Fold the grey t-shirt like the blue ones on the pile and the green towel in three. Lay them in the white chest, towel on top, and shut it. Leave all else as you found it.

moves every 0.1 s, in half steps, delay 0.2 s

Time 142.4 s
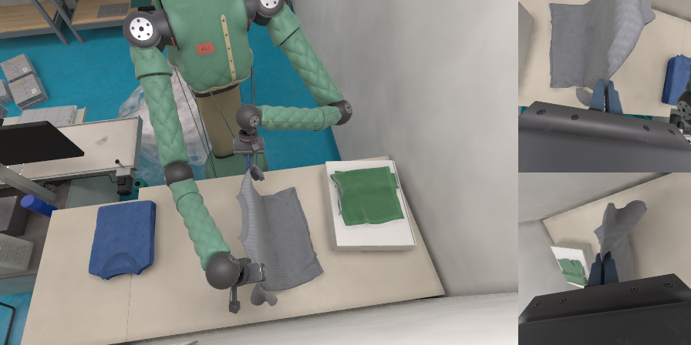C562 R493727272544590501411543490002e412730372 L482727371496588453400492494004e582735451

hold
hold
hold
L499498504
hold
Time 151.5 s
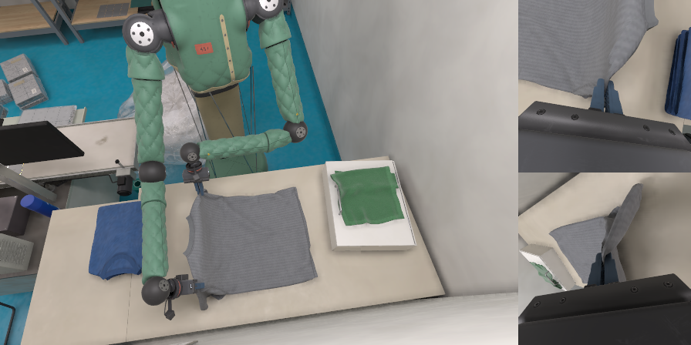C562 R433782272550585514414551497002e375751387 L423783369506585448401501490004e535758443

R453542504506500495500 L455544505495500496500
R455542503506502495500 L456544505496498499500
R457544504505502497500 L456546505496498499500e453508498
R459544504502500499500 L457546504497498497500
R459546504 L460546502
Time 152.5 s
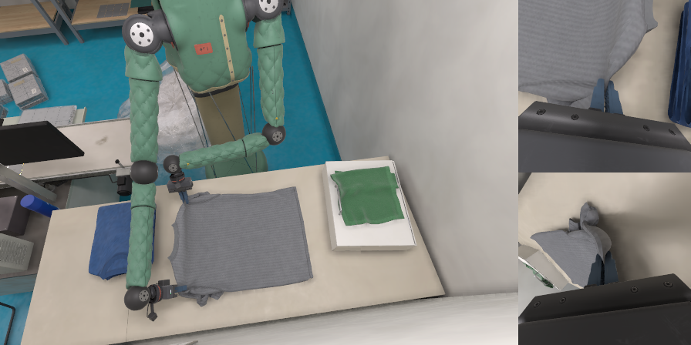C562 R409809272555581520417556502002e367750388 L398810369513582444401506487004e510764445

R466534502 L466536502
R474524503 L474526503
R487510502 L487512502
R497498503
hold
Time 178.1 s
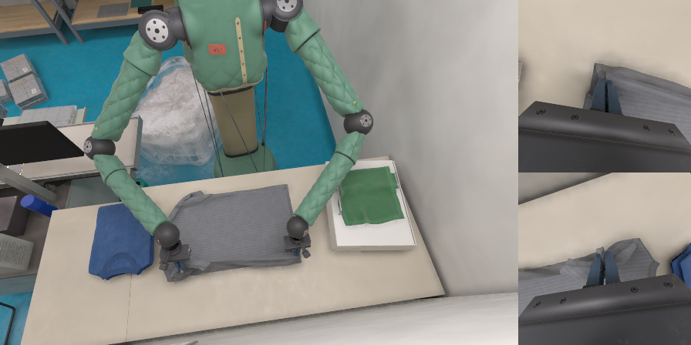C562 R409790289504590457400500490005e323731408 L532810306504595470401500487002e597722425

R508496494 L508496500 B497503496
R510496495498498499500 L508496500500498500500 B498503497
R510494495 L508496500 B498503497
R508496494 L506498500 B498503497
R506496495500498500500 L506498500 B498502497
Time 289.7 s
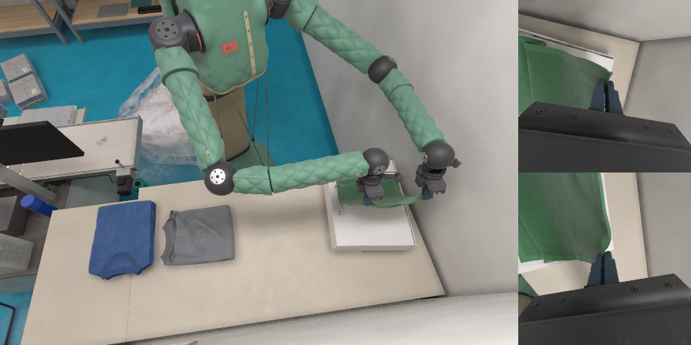C562 R594735338515594468505467406003e459695351 L650735343521593470503468405005e627706485

R494412494485502495500 L494412494482504497500e502484492
R495410494482504497500 L493410496483504495500e503482490
R493408496480504496500 L493408496483504495500e503480490
R492408498481504494500 L491408495482504497500e501482490
R491412495483504495500 L491412495482506497500e502482488
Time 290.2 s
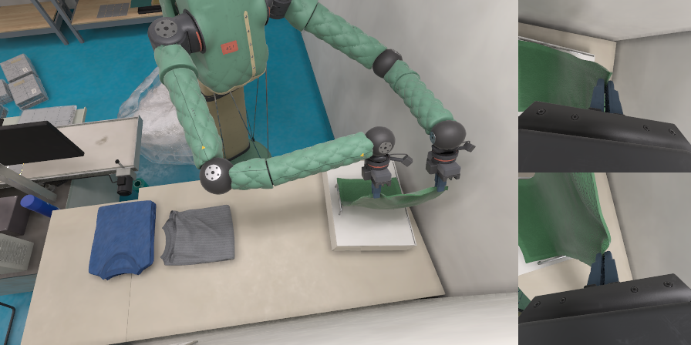C562 R594711336518587453501453412003e459683348 L649711341524586455498454411005e630701488

R494412494482502497500 L492410493483506495500
R493410496482502497500e517450499 L494408494483504495500
R492410498483504495500 L493410496482504497500
R491410495483504495500 L493410496482504497500
R493410496482504497500 L491410495483504495500e498478485
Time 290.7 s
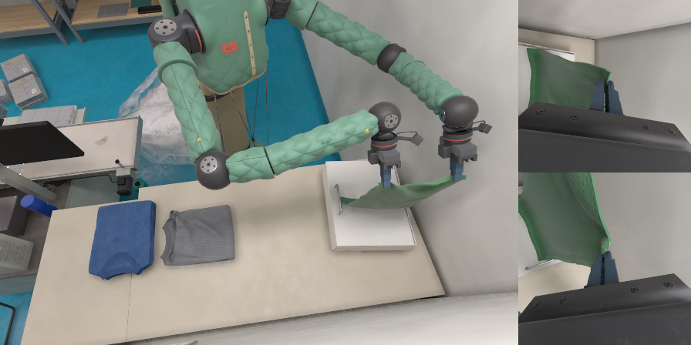C562 R593686335520577439496438421003e459670346 L648686340525576440492440420005e633695489

R493410496482504497500 L491410495483504495500e498478485
R492424498485502495500 L492424498485504495500e496486484
R492446500489502496500 L492444498489504496500e495492482
R494470498 L494468498e495494484
R498488499498500499500 L496486499
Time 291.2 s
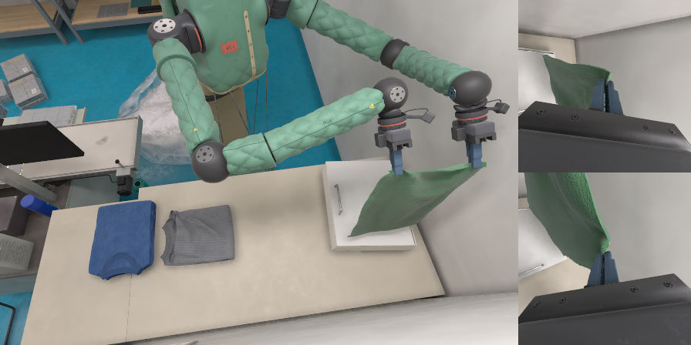C562 R591665333521566428491428431003e459657345 L647665338526566429486430430004e634689489

L496496499498500499500
hold
R495496503
hold
L493494502
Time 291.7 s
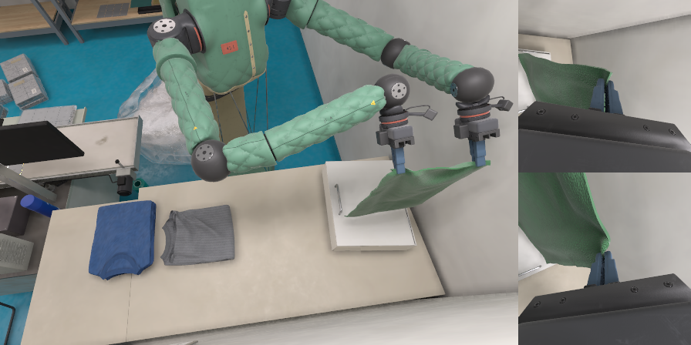C562 R592663333521565427491427432003e460655345 L647663338526564428486429431004e634688489

R493494504 L491494501
hold
L494496500
R496498501
R496498501
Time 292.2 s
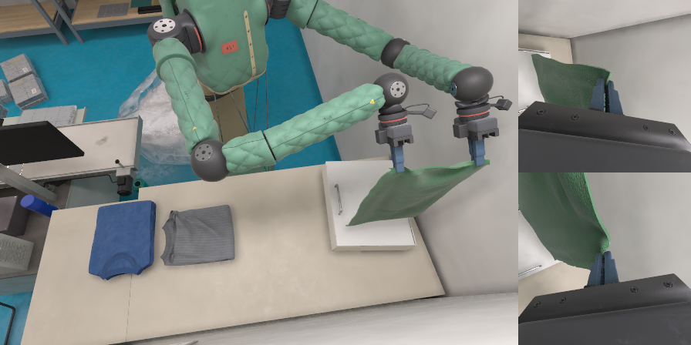C562 R591662334521565427491427432003e459655345 L646662338526564428486429431004e634688489

hold
hold
hold
hold
hold
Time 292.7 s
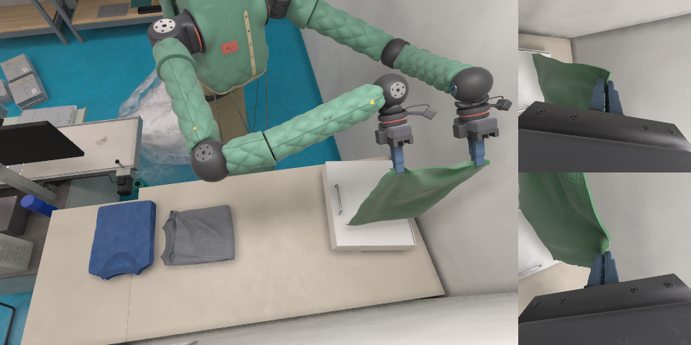C562 R591663333521565427491427432003e459655345 L646663338526564428486429431004e634688489

hold
hold
hold
hold
hold
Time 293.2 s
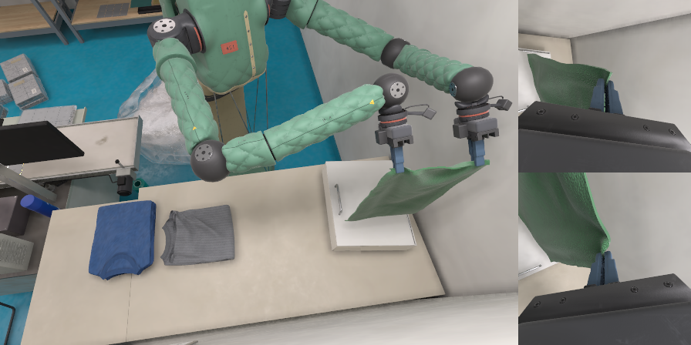C562 R591663333521565427491427432003e459655345 L646663338526564428486429431004e634688489

hold
hold
hold
hold
hold
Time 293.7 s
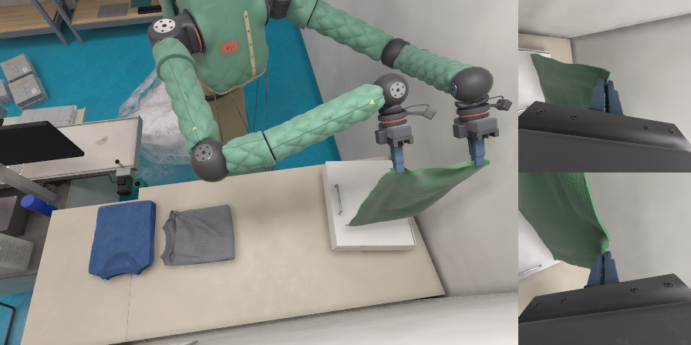C562 R591663333521565427491427432003e459655345 L646663338526564428486429431004e634688489

hold
hold
hold
hold
hold
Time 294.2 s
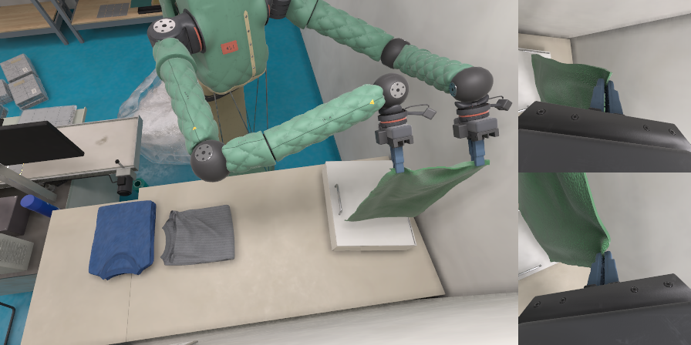C562 R591663333521565427491427432003e459655345 L646663338526564428486429431004e634688489

hold
hold
hold
hold
hold
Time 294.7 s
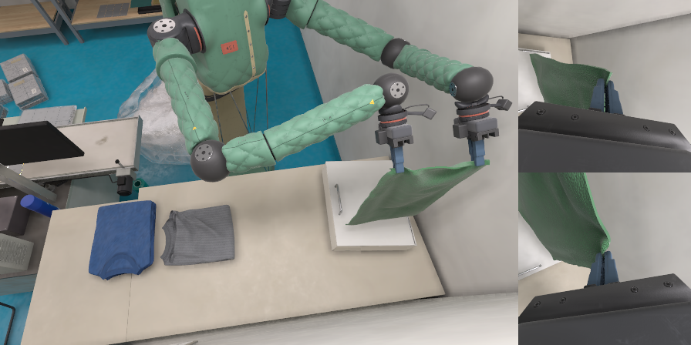C562 R591663333521565427491427432003e459655345 L646663338526564428486429431004e634688489

hold
hold
hold
hold
hold
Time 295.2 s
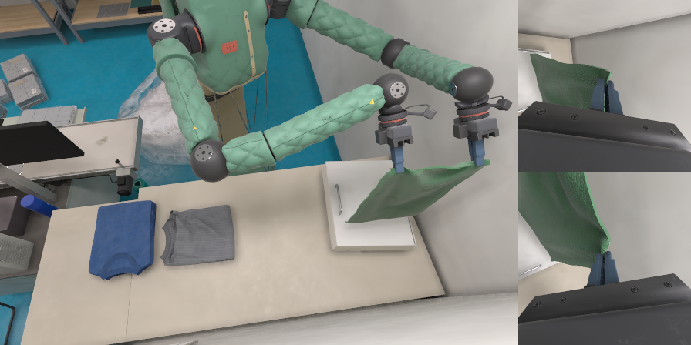C562 R591663333521565427491427432003e459655345 L646663338526564428486429431004e634688489

hold
hold
hold
hold
hold
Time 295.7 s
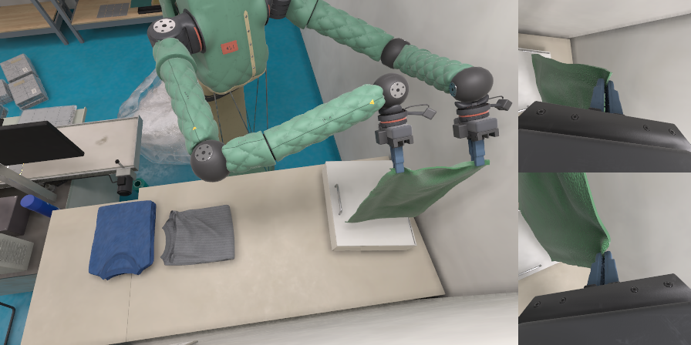C562 R591663333521565427491427432003e459655345 L646663338526564428486429431004e634688489

hold
hold
hold
hold
hold
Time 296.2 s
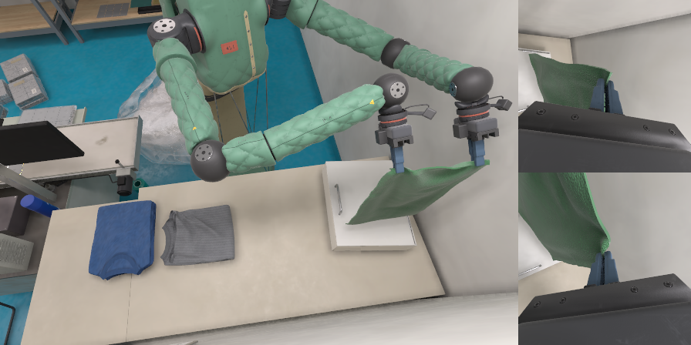C562 R591663333521565427491427432003e459655345 L646663338526564428486429431004e634688489

hold
hold
hold
hold
hold
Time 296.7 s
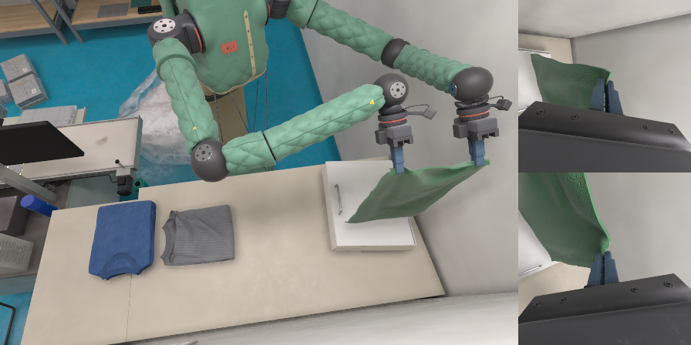C562 R591663333521565427491427432003e459655345 L646663338526564428486429431004e634688489

hold
R480496496 L480496496499500502500
R463496491499500502500 L463496491499500504500
R444496485497500503500 L444494485497500503500
R432496481 L434494482497500503500
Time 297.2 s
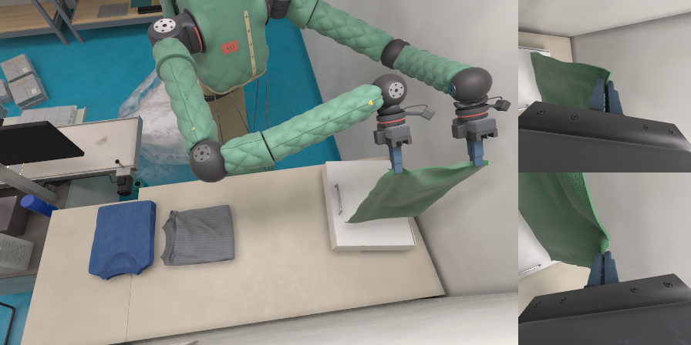C562 R589663333521565427491427432003e458655345 L644663337525564428487428432004e634689488

R429498480499502502500 L428496482499500504500
R431498481499502504500e454504488 L428496482498500506500e480506463
R432496481497500503500e452502487 L432496481496502505500
R434496482497500503500e449506489 L434496482496502505500
R432498481499500504500e449508491 L432498483498500506500
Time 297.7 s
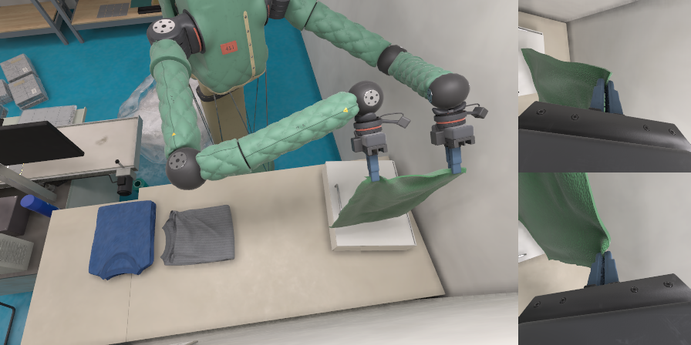C562 R571663327519564426493425434003e443656340 L627662332522564426490427433004e630691481

R431498481499500504500e446508492 L430496483498500506500
R431496481497500503500e446508492 L429496480496500505500
R431496481497500503500e447508494 L431496481496500505500
R431498481499502504500e445506496 L431496481496500505500
R431498481499502504500 L432496481498500506500
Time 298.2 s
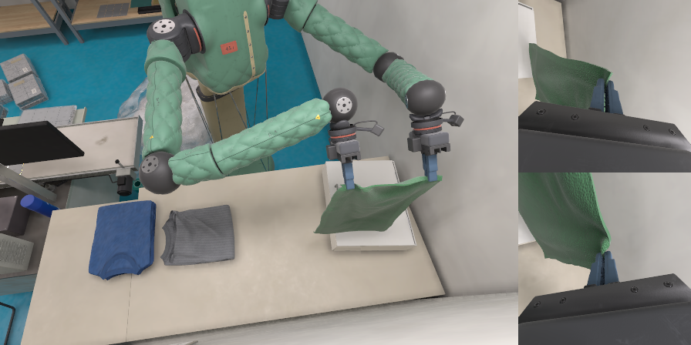C562 R554663321517563424496424435003e426656337 L609663326519563425493425435004e626693474

R434496482497500503500 L432496481498500506500
R434498482497500503500 L434496484496500505500
R434498482499500504500 L432496483496500505500
R434496482499500504500 L432496483496502505500e469502459
R436496484497500503500 L434498484
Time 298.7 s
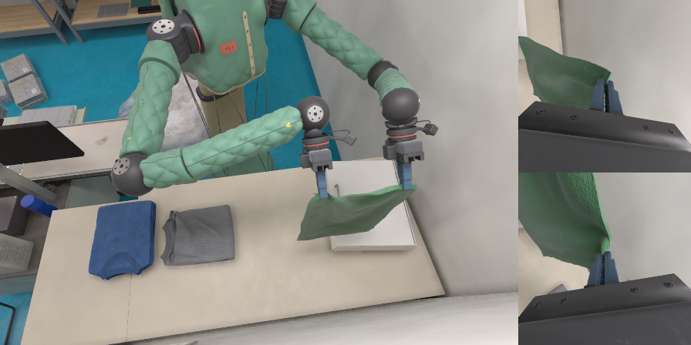C562 R535663315515562423498423437003e408656336 L591662320516562423497423436004e619695464

R434498484497502503500 L436498484498500506500
R438502483499500504500e450504508 L440502486498500508500
R443508482498500506500e451504508 L442508484496500505500
R446518486e455514509 L444518485499500504500
R450528487501500504500e457520510 L448526486501500504500
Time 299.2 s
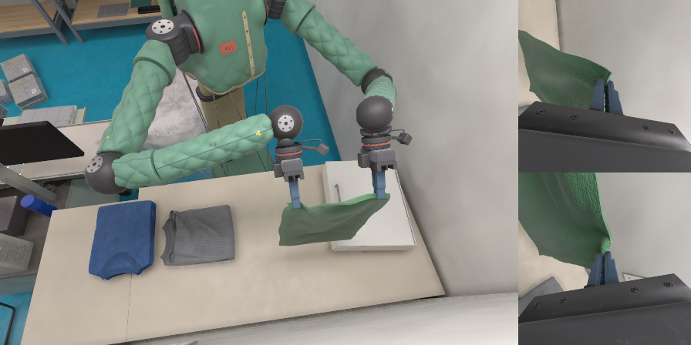C562 R517664309513562422500422438003e390656338 L572663314512562422500422438004e611696455

R450534485503500505500e459520510 L452534487500500506500
R452538487501500504500e457518512 L452542487500500506500
R452542487500500506500 L454542486501500504500
R454542488502500507500 L452540487501500504500
R459542492503500505500 L457544491503500505500
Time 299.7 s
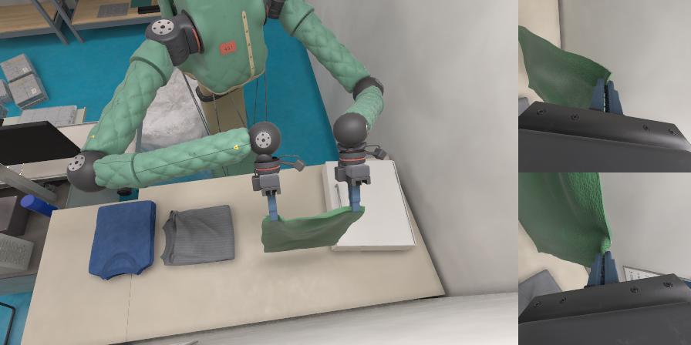C562 R503674304510563423503422437003e375659341 L558673309509563423504422437004e604702449

R464544495501500504500 L464544495503500505500e473524485
R475550505503500503500 L474550504505500504500e481524494
R485556514508500502500 L485558514508500502500e485528502
R494558521510500501500 L494558521508500502500e491528508
R499562525508500500500 L499562525508500502500e495528511
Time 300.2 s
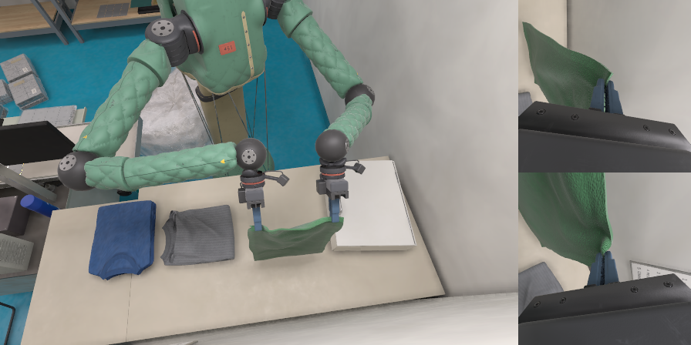C562 R493688301507566425506424435003e364664345 L548687307507566425506425434004e597709447

R500550521506498502500 L499550523508500502500
R499534516506498502500 L499532516
R498518512 L497518510502500499500
L498504506
L501496504502498501500
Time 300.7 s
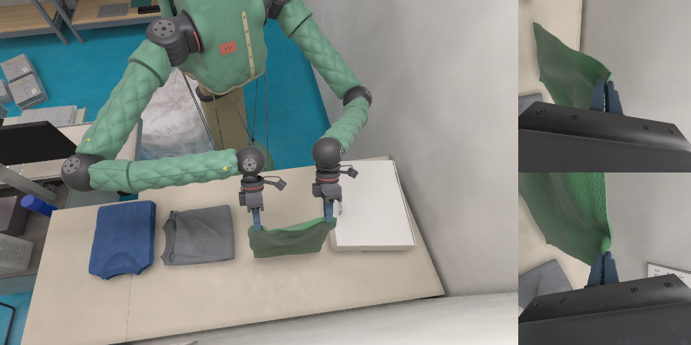C562 R492702306507571430507429430003e362669346 L547701311506570429507429430004e598716451

hold
hold
hold
hold
R503496503
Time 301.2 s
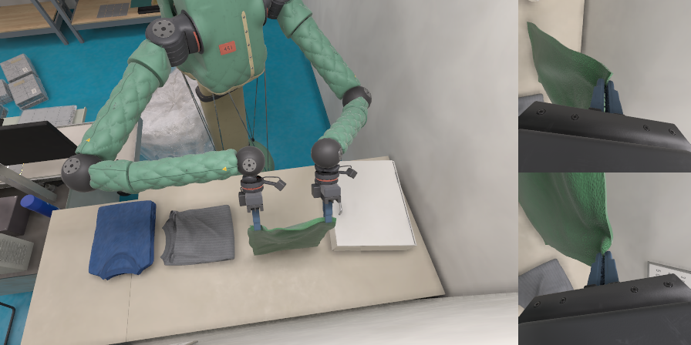C562 R492702306507571430507429430003e362670346 L547701311507571430507430429004e597716451

R505496504 L503498503
R505496504 L505498504
hold
R503496505
hold
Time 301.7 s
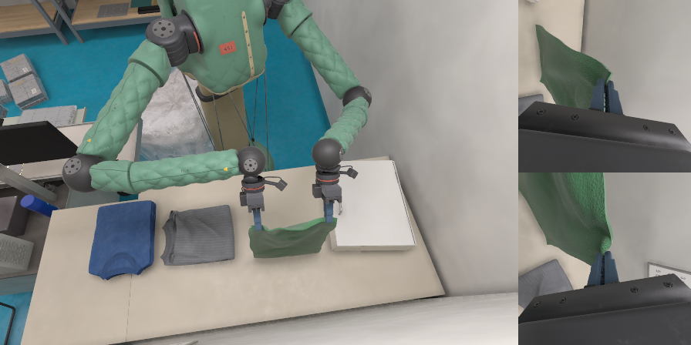C562 R493702306507571430507429430003e363670346 L548702311507571430507430429004e598716451

hold
hold
L501496504
hold
hold
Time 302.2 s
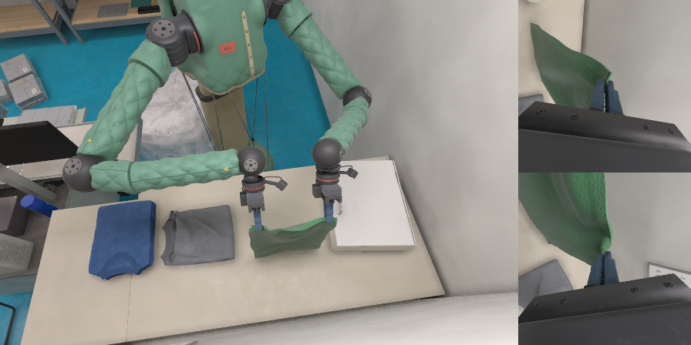C562 R493702306507571430507429430003e363670346 L548702311507571430507430429004e598716452

hold
hold
hold
hold
hold
